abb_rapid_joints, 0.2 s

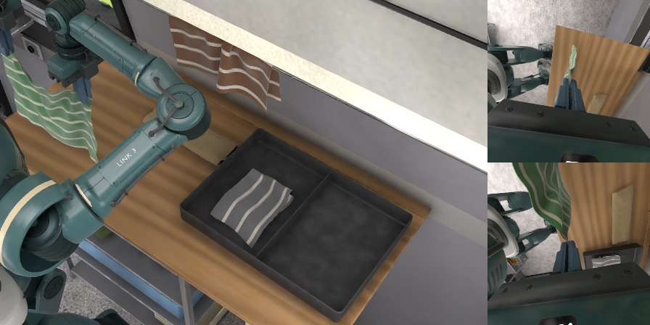R joints 111 19 -79 105 116 -101 2, 336 -16 297, -3 0 -100, 100 -1 -3, 3. L joints 133 57 -103 120 122 -100 -28, 334 228 296, -3 0 -100, 100 0 -3, 3. Torso joints 380. Base. Camera -254 -878 1290, 50 38 -78, 60 -80 0
T_ROB_R: MoveAbsJ [111.2,18.7,-78.7,105.1,116.3,-101.2,2.0], vmax, fine, tool0;
T_ROB_R: g_MoveTo 2.5;
T_ROB_L: MoveAbsJ [132.5,57.4,-102.9,119.8,122.4,-100.0,-27.5], vmax, fine, tool0;
T_ROB_L: g_MoveTo 2.5;
Set_torso [380.3];
Set_base [0.0,0.0,0.0];

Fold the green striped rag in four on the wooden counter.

T_ROB_R: MoveAbsJ [110.5,24.8,-77.1,110.7,117.9,-102.2,2.1], vmax, fine, tool0;
T_ROB_R: g_MoveTo 0.0;
T_ROB_L: MoveAbsJ [132.1,53.0,-101.3,121.5,124.9,-97.4,-21.9], vmax, fine, tool0;
T_ROB_L: g_MoveTo 0.0;
Set_base [0.0,-0.1,0.0];
